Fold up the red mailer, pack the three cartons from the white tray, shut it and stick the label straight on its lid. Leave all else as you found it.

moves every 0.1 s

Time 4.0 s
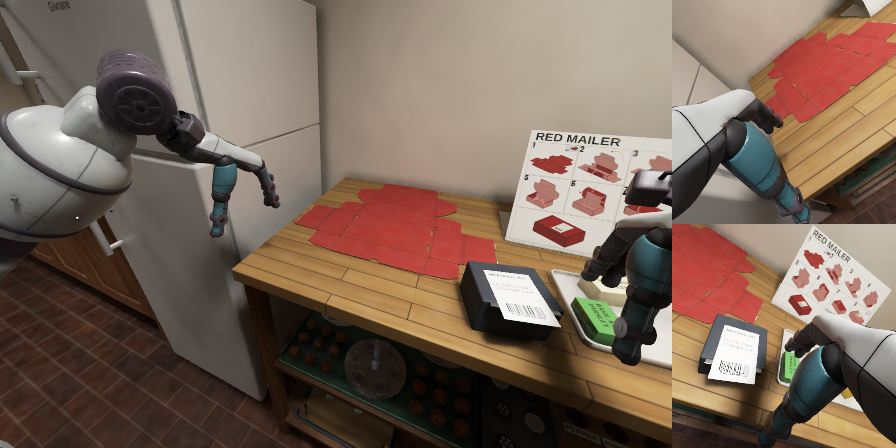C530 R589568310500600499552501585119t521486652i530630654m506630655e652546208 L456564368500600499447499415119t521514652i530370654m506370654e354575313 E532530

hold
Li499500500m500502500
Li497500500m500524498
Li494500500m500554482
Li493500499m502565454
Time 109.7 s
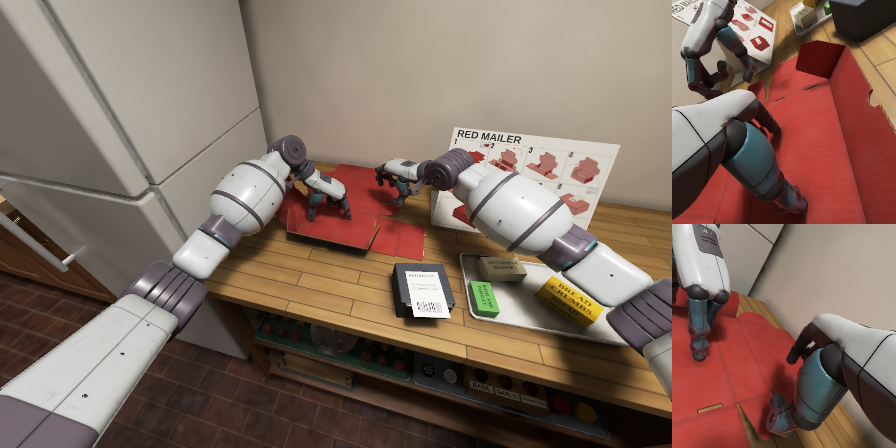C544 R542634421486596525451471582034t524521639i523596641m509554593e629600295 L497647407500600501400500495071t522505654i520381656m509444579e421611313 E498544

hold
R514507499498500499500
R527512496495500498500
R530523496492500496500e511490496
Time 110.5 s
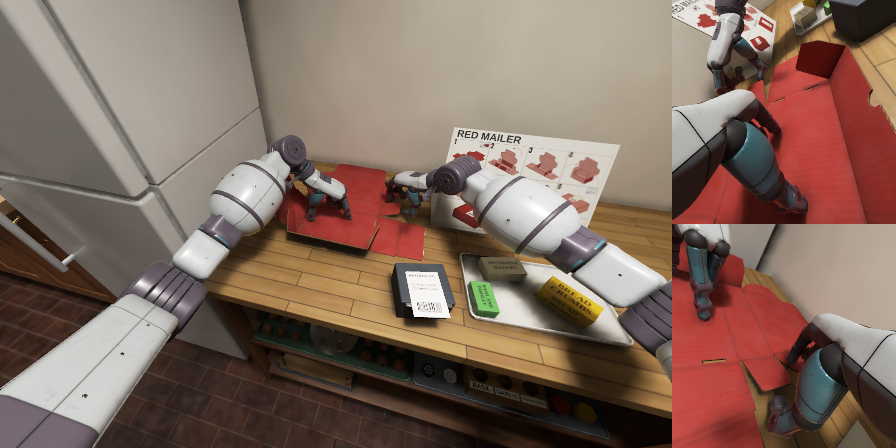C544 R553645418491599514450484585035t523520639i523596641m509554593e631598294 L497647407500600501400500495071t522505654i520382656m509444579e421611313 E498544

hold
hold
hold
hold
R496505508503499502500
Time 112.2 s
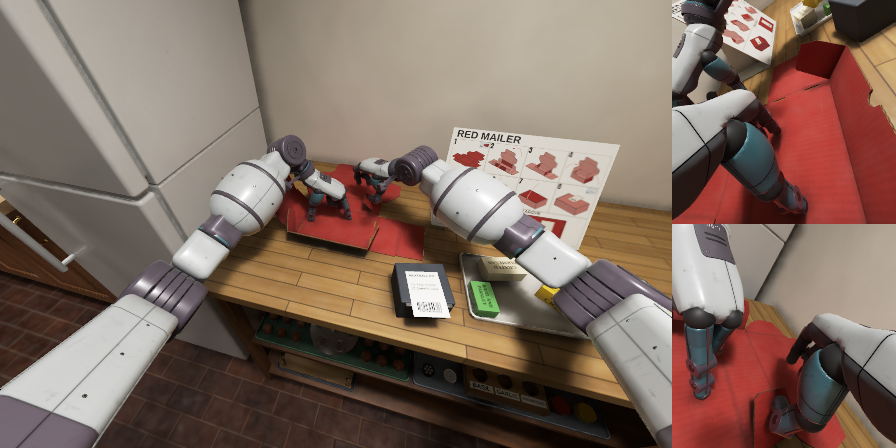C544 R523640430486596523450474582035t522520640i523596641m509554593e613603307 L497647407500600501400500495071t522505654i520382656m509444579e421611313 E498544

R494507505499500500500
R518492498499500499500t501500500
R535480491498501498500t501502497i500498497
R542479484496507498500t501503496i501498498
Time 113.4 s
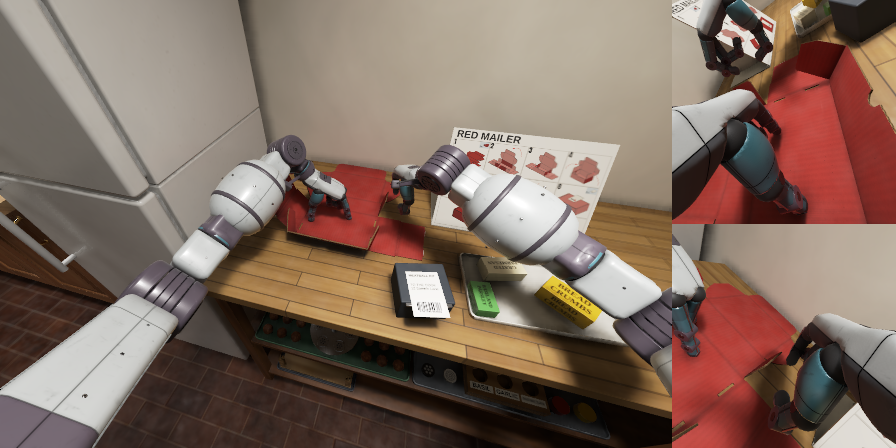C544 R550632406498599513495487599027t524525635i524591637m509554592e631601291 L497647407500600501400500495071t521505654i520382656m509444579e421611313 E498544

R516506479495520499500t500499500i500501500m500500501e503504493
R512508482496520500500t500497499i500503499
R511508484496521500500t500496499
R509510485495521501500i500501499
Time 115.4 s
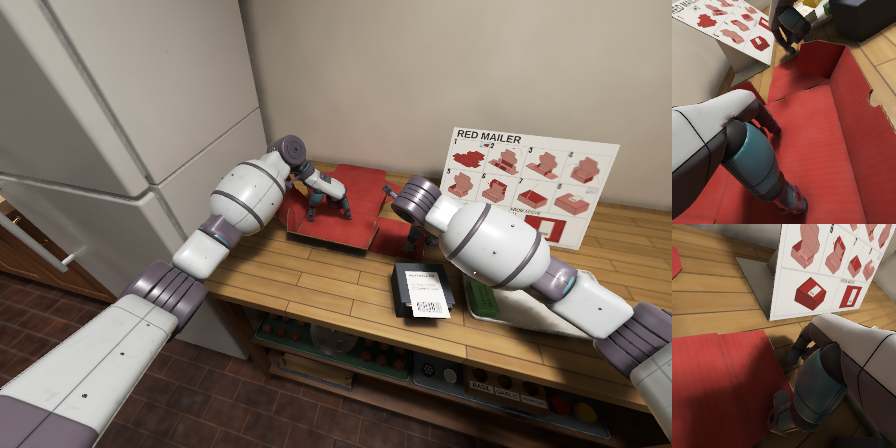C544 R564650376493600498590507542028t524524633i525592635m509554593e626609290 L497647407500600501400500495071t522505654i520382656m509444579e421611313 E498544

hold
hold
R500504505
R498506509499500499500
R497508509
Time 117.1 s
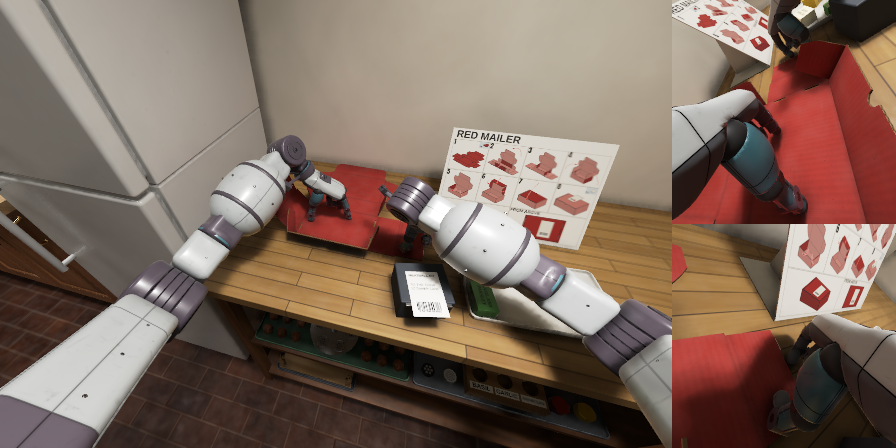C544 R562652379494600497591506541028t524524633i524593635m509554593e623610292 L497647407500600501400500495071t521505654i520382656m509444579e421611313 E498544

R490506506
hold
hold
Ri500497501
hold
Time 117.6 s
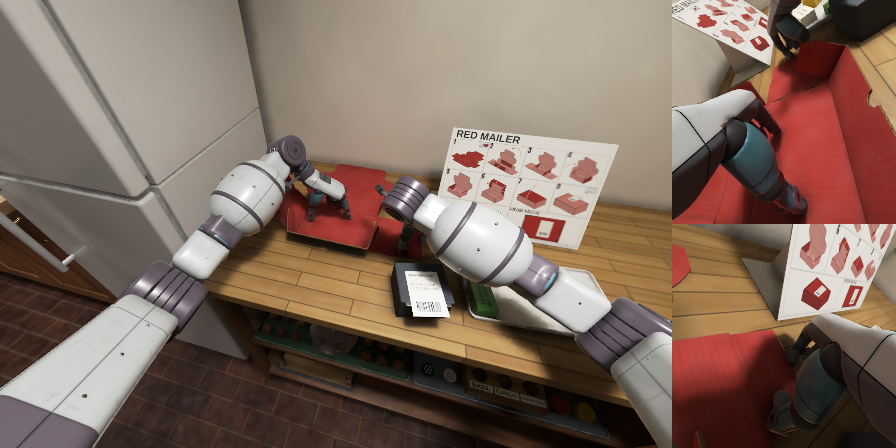C544 R560652379495600498591506540030t524524633i524595636m509554593e621611293 L497647407500600501400500495071t521505654i520382656m509444579e421612313 E498544

Ri501496501
Ri501495500
R496506505
Ri501494500
R496505505
Ri501493500
hold
Ri501492499
hold
R494505505i501492499
R493503505i502491498
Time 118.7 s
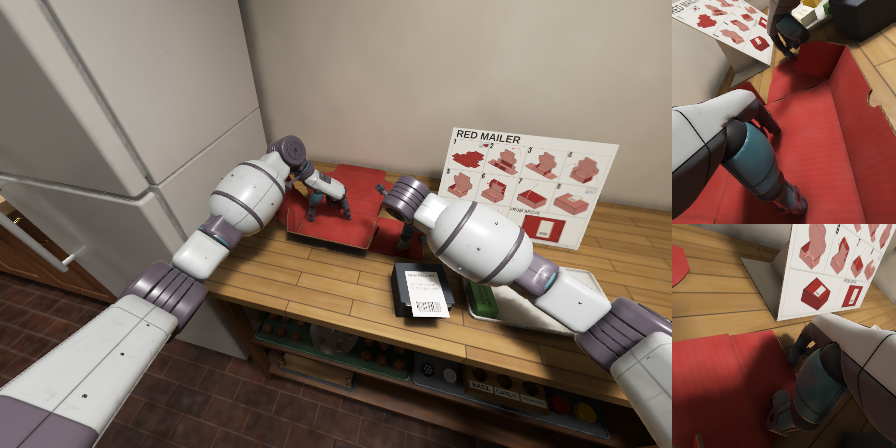C544 R560652379495600497591506540029t524524633i524595636m509554593e621611293 L496647407500600501400500495071t521505654i520382656m509444579e421612313 E498544

R493502505499498502500
R494501505500498503500
R494498505501497504500i502489497
R494495505501497505500
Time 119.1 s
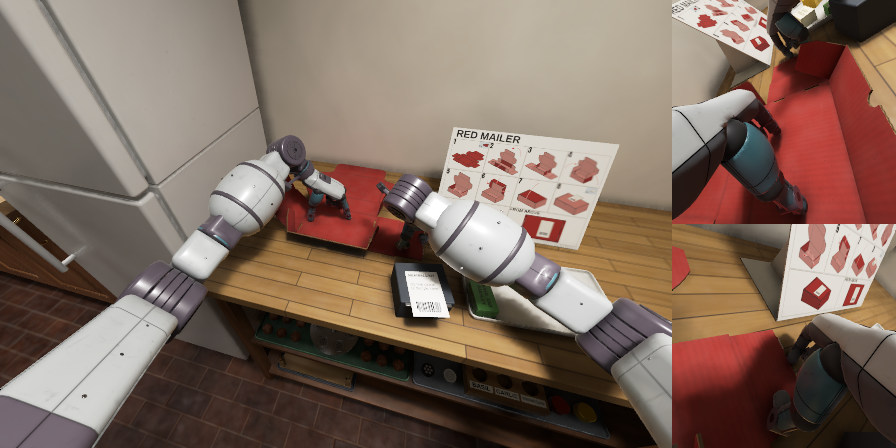C544 R560651379492600498591508540030t524524633i524595637m509554593e621611292 L496647407500600501400500495071t521505654i520382656m509444579e421611313 E498544

R493492505501498506500i502488496
R492491505502498507500i502487496
R491490505502498508500
R490490505502497508500i503487495
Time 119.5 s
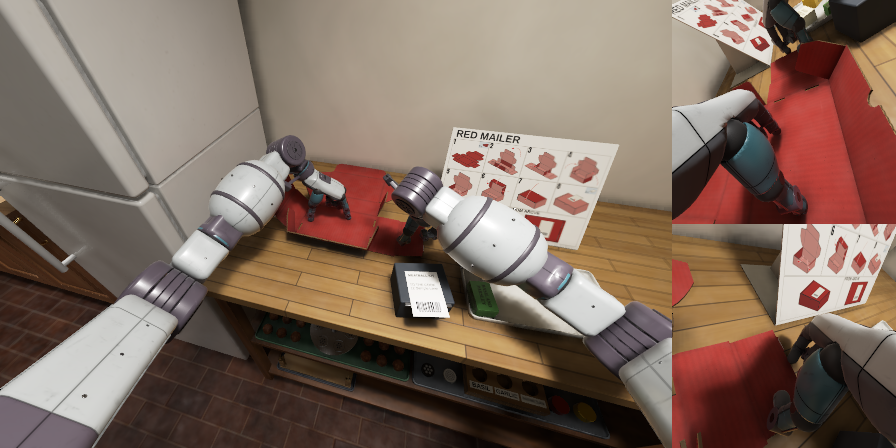C544 R559647379485599500591513540030t524524633i524595636m509554593e624611291 L496647407500600501400500495071t521505654i520382656m509444579e421612313 E498544

R489491506501497508500i503486495e504498498
R487492506502497508500i502487496e504498498
R487493505502498508500i502488498
R487496504501498508500
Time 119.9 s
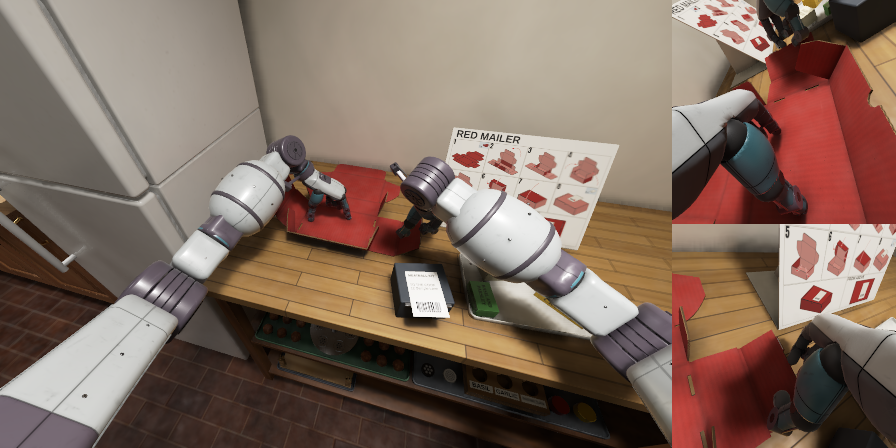C544 R557640381474597505588521542027t524524633i525589632m509554593e625610290 L496647407500600501400500495071t521505654i520382656m509444579e421612313 E498544

R489501504500498506500i501492500
R493504503i500497502
Ri500501502
Ri500503502
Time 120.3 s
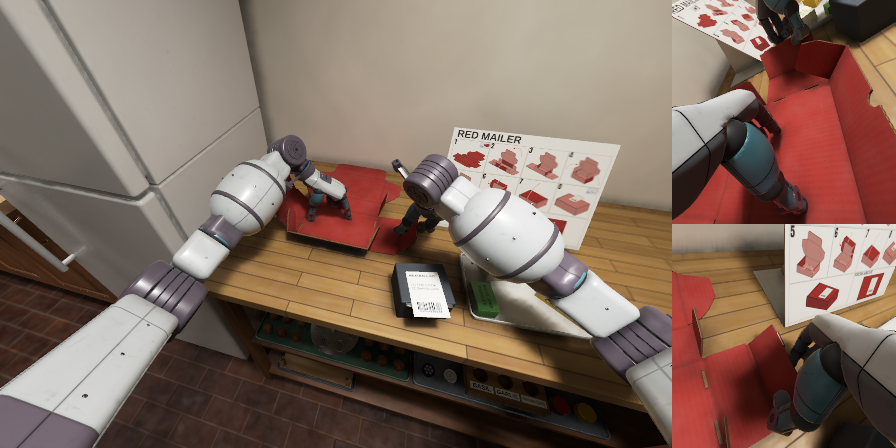C544 R554639381470595505587526543024t524524633i526583634m509554593e626611289 L497647407500600501400500495071t521505654i520382656m509444579e421611313 E498544

Ri499504501
Ri499504501
Ri499504501
Ri500504501
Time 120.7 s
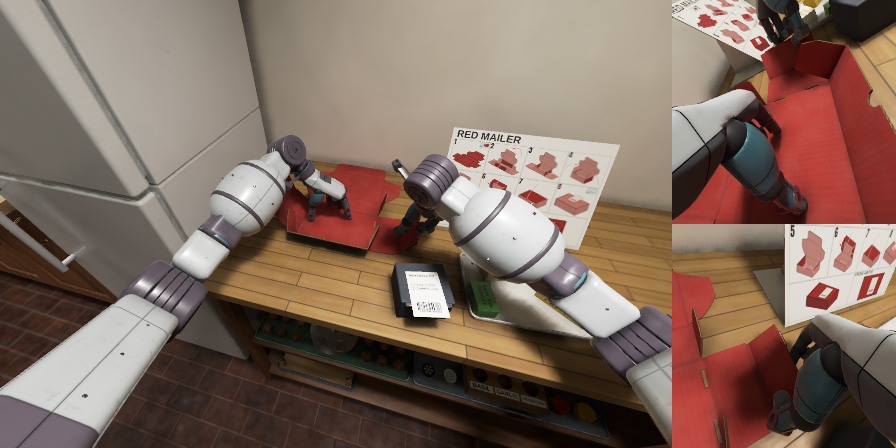C544 R554639381469595504586526543027t524524633i525589635m509554593e626611289 L497647407500600501400500495071t521505654i520382656m509444579e421611313 E498544

Ri500503500
hold
Ri500501499
hold
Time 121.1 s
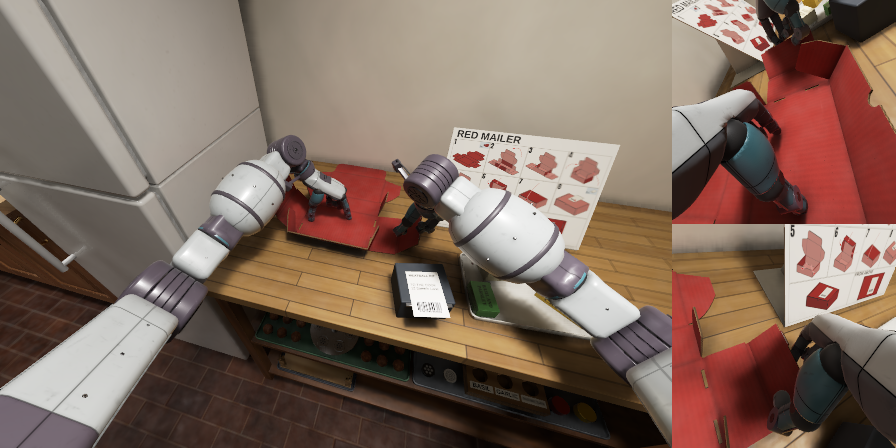C544 R554640381469595504586526543028t524524633i525592635m509554593e626611289 L497647407500600501400500495071t521505654i520382656m509444579e421611313 E498544

hold
hold
R509496500501500504500t499498502i499501502
R517490496503499509500t496495508i498502506
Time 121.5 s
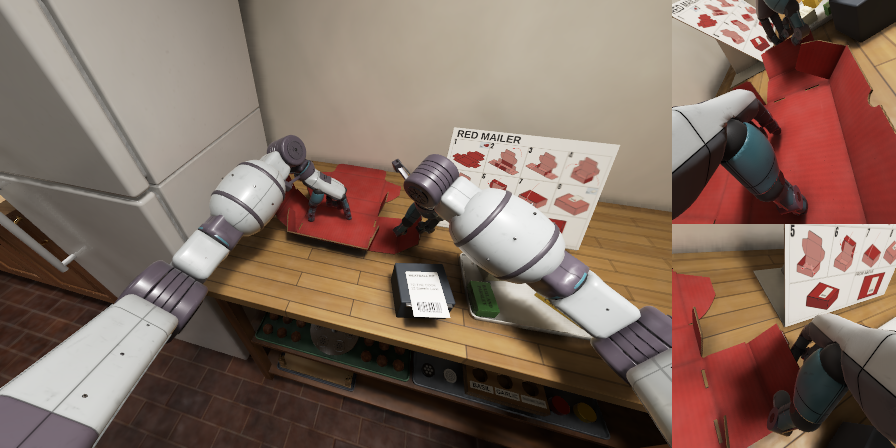C544 R555639380468595505586527543029t524524634i524594636m509554593e627611288 L497647407500600501400500495071t522505654i520382656m509444579e421611312 E498544

R520493489504496512500t495492513i497505513
R515501483505493513500t498492514i496514518
R511508479506492512500t501491511i499508512
R509510480507491512500t503494506i500505504
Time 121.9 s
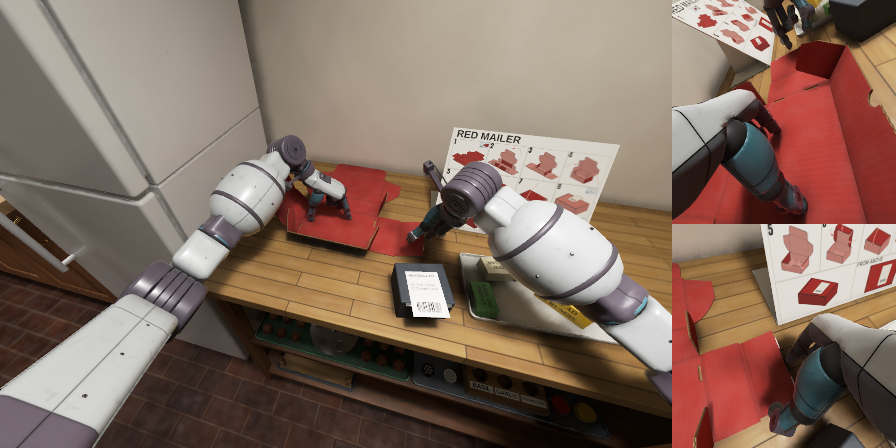C544 R560637375454589508578536550045t520515649i520606654m509554593e639610273 L497647407500600501400500495071t522505654i520382656m509444579e421611313 E498544

R507513483508490513500t503496503i501499500e531492452
R503516488508489513500t503499501e527492455
R494518496509490511500t501499500e516498466
R485517504509491509500t497500500e503507479
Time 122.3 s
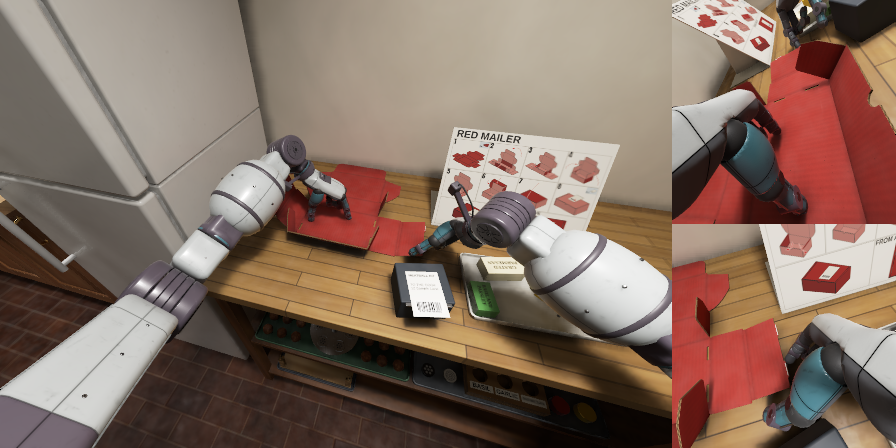C544 R560641368438578510562541566050t524510653i521607655m509554593e648607256 L497647407500600501400500495071t521505654i520382656m509444579e421611313 E498544

R477513509508493508500e494513491
R473508510507494506500t498500500
R470508509506494505500
R470508509506493504500
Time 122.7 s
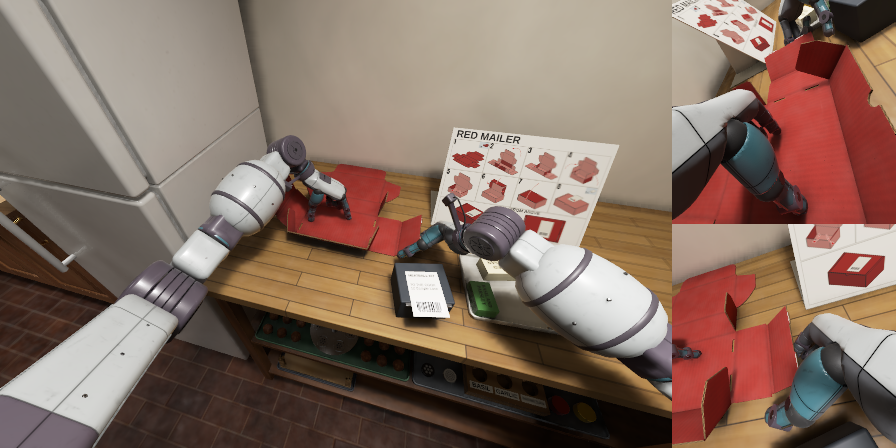C544 R552643370432572512554539575050t521510653i521606655m509554591e645613255 L497647407500600501400500495071t521505654i520382656m509444579e421611313 E498544

R471507509507493503500i500502499
R474506508507492501500
R477501506508490498500
R480496503509488494500
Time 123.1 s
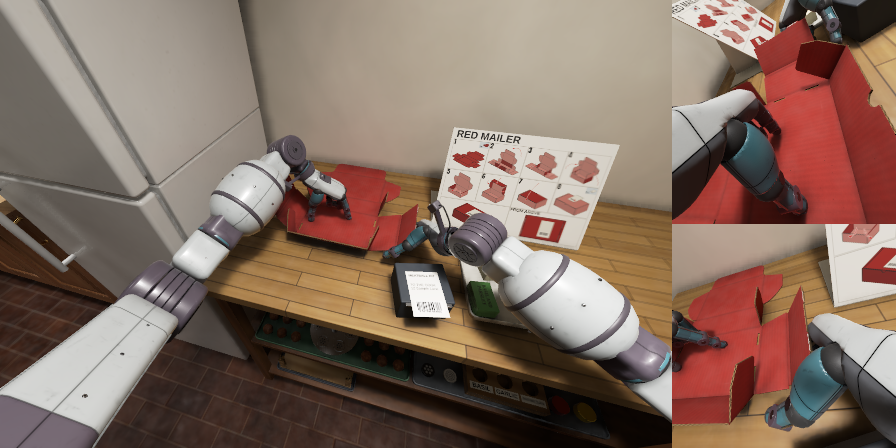C544 R542644372429569512545532584051t521510653i521607654m509554593e641617257 L497647407500600501400500495071t521505654i520382656m509444579e421611313 E498544

R483490502508488489500
R485487502504489485500
R484485504501491483500i501498501
R482487506499492481500
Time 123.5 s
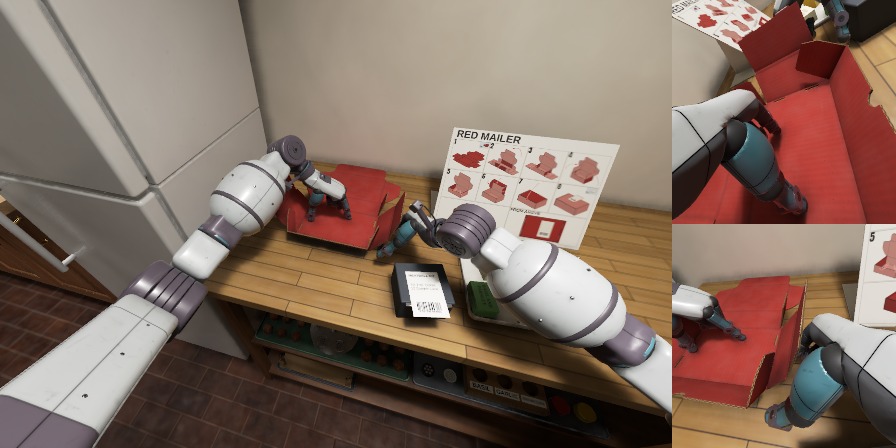C544 R535639372439579508535518592051t521510653i521609654m509554593e639615265 L497647407500600501400500495071t521505654i520382656m509444579e421611313 E498544

R479490507498492480500e480493545
R476491509497493480500i501498501e474493548
R472494511496494481500i501497501e466495551
R469496512496495482500e461496549
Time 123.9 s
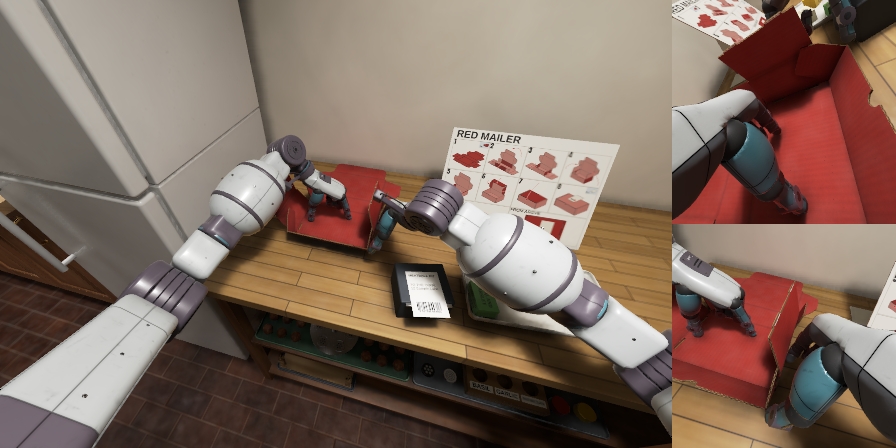C544 R527635374464593500529511595051t521510653i521608655m509554593e629613283 L497647407500600501400500495071t522505654i520382656m509444579e421611313 E498544

R478500510497496487500i501497500
R493501505t500501500i501501500
R520502496501498502500t500506500i502497500m500500498
R542499491503496507500t501510500i502495500m500499496
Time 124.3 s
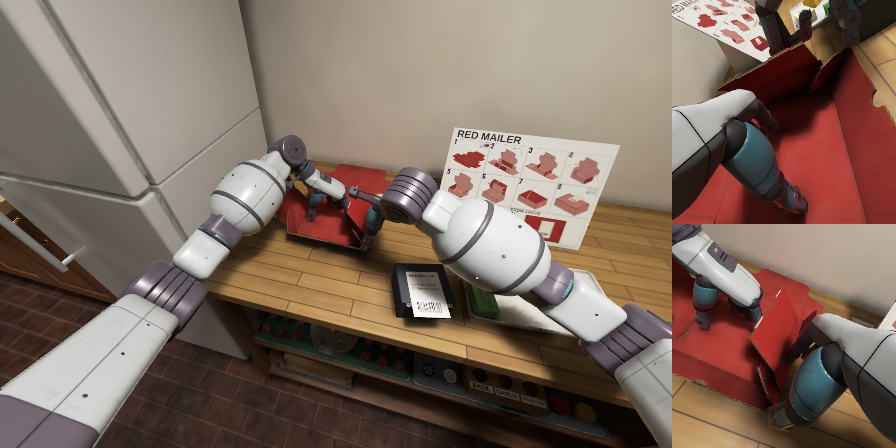C544 R525634374474596498527509596049t521511653i521607655m509554592e625612289 L497647407500600500400500495071t522505654i520382656m509444579e422611313 E498544

R555494495504493505500t500509500i501493500
R553489504505490501500t501508498i501492500m500500496e547471466
R544484515506488496500t500507496i500493500e535468482
R537483522506486492500t500506496i500494500m500501497
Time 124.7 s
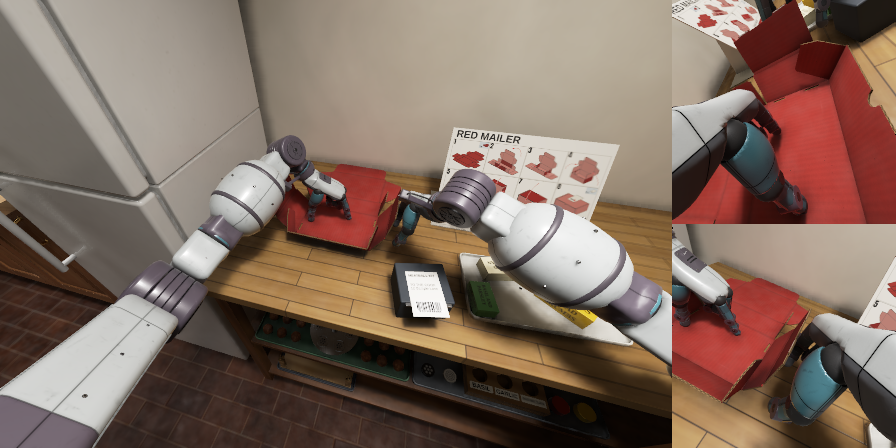C544 R544629374472596502515503599032t522523651i522597655m509554587e643602276 L497647407500600501400500495071t521505654i520382656m509444579e421611313 E498544

R530483526505484491500t499490499i499506497m500500506
R526484528505484491500t500491497i500504492
R518487527504483492500t501498489i501500486
R511489527503482493500t503507484i503494484m500501501
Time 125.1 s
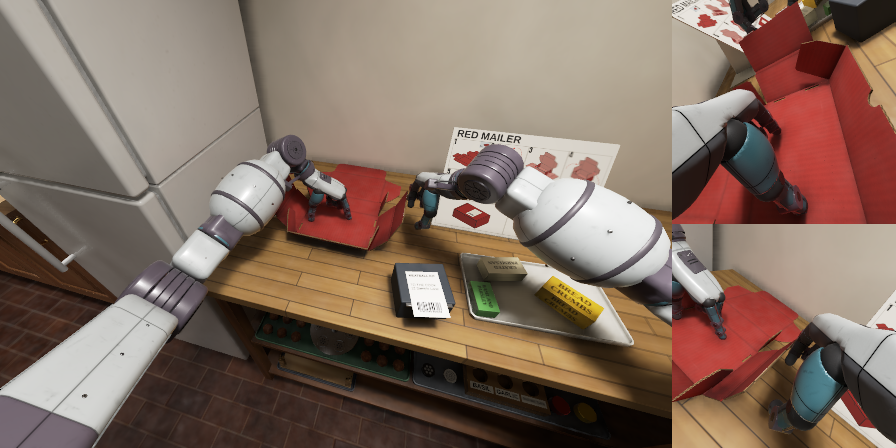C544 R555622384484599504492495600037t522518646i522597646m509554593e647593277 L497647407500600501400500495071t521505654i520382656m509444579e421611313 E498544

R504491527501481495500t502508488i502492489
R500493527501481496500t501508494i501496495
R499494526500481496500t500504498i501496499
R498494526500481496500t500501499i501497500
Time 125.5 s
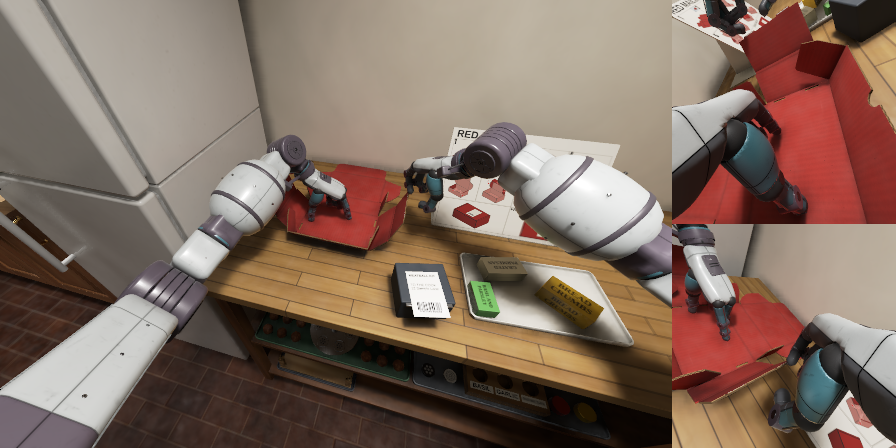C544 R556618393490599502465495594024t524528634i525590635m509555593e644590284 L497647407500600501400500495071t521505654i520382656m509444579e421611313 E498544

R497493526500481496500i500497500
R498495526500481495500t500501500
R498495526500481495500t500505499i500495498m500500498
R498497526500481496500t500501500i500501500m500499500
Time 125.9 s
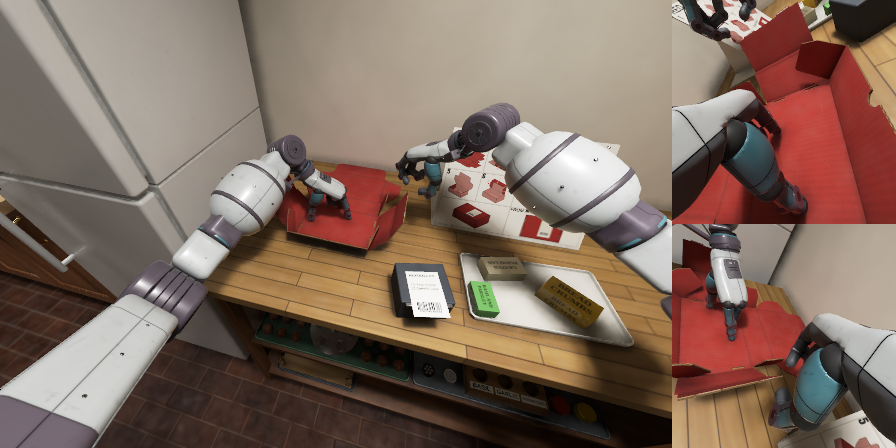C544 R556615401496600500444497583022t524528633i525587635m509555593e638587293 L497647407500600501400500495071t521505654i520382656m509444579e421611313 E498544

R496502525500481496500i500501500m500500501
R496508524500481496500e480494523
R495516523500481496500
R495523522500481496500
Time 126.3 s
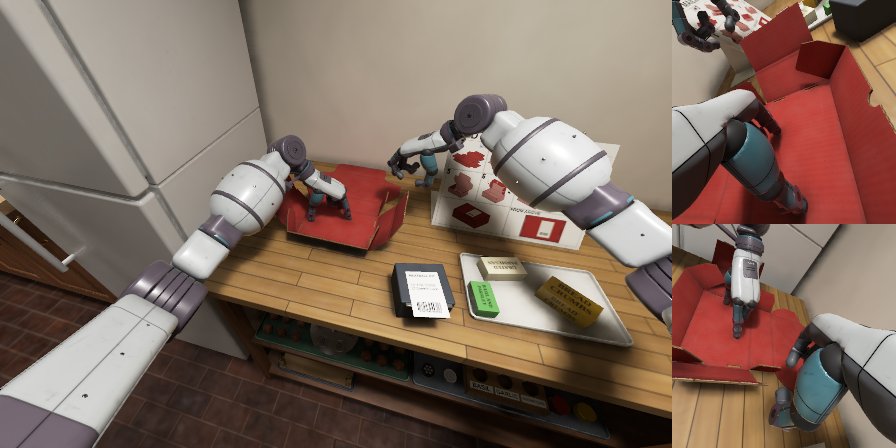C544 R554616411502600500422501563021t524529633i525587635m509555593e630585303 L497647407500600501400500495071t522505654i520382656m509444579e421611313 E498544

R492531521499481495500
R493534521499481495500
R492535520499481495500
R493534519500482496500
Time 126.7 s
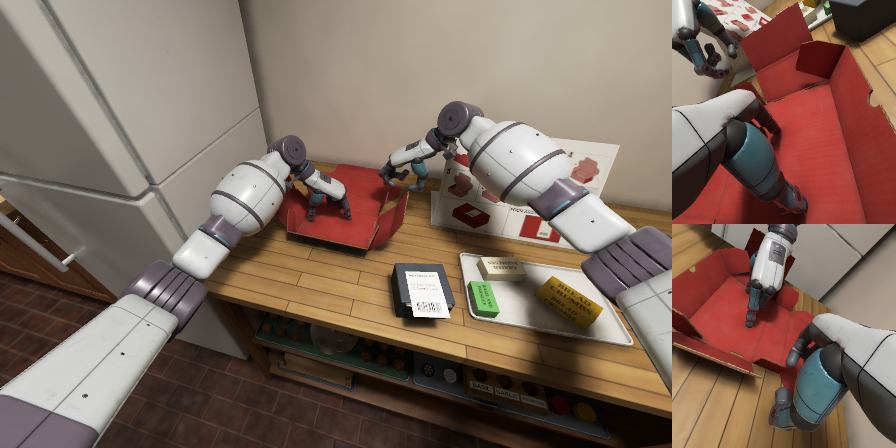C544 R552627417507600500410506543021t524529633i525587635m509555593e619587311 L497647407500600501400500495071t521505654i520382656m509444579e421611313 E498544

R495522513500488497500
R499511507
hold
hold
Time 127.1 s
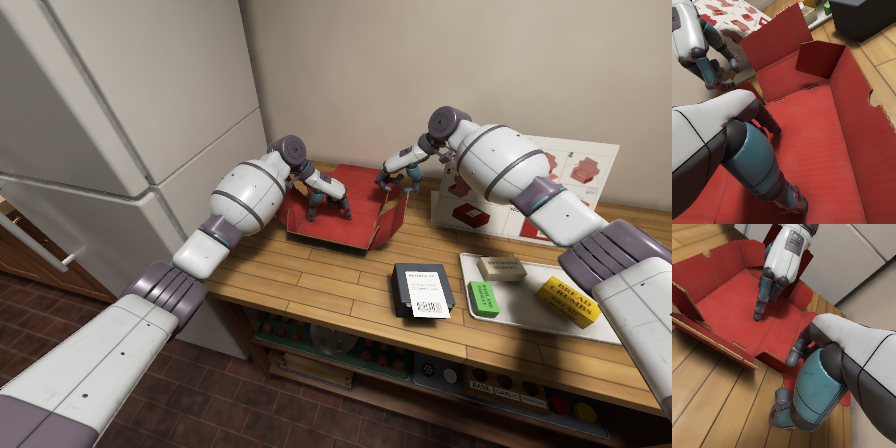C544 R551633421510600502405509529021t524529633i525587635m509555593e613588314 L497647407500600501400500495071t522505654i520382656m509444579e421611313 E498544

hold
R488508504t500501500i500499500
R477513505500499500500t500503499i500497499m500500498
R471519506t500503500i500498500m500500499
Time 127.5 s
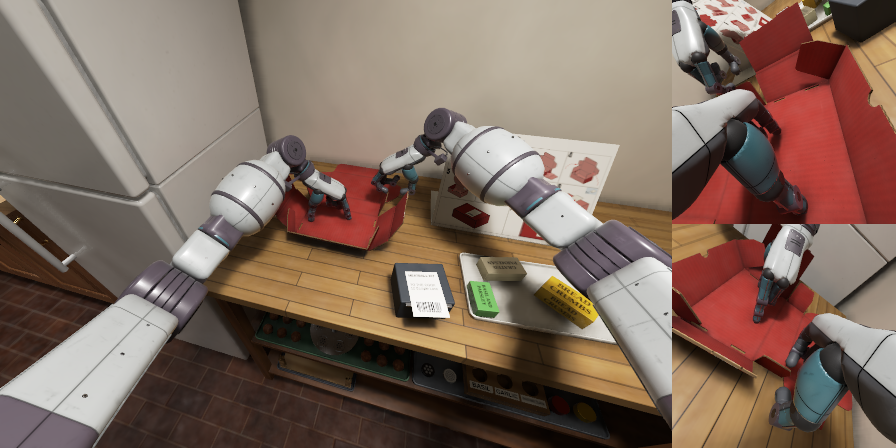C544 R546635421510600502405509529020t524530633i525586635m509555593e611589316 L497647407500600501400500495071t521505654i520382656m509444579e421611313 E498544

R477520506t500502500i500498500
R485523505t501506499i501495499m500500497
R492523504t500501501i500498501m500500501e494505502
R496515504t500502501i501496501
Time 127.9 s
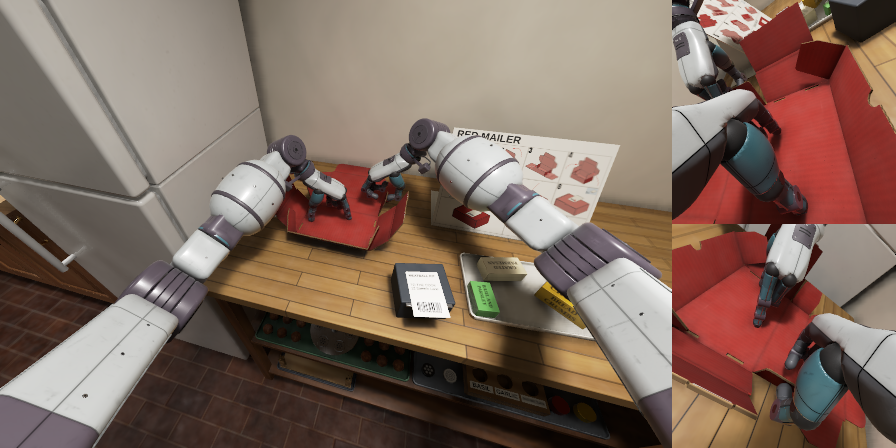C544 R539643422510599502405509529013t525535633i526581634m509555591e606592317 L497647407500600501400500495071t521505654i520382656m509444579e421611313 E498544

R497503505t499502501i500496501
Ri501495500
Rt500503499i500495500
Rt500503499i500495500
